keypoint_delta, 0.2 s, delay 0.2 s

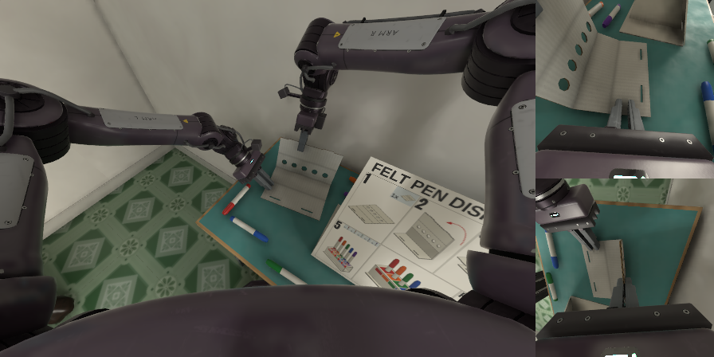R 108 412 424, -9 97 -21, 39 23 89, 2. L 4 516 348, 65 71 -28, -40 0 -92, 10. Base. Camera 534, 0 81 59, 100 0 0

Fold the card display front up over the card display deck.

R479497453521510546518501539 L501509499498503501497503501 B500500500
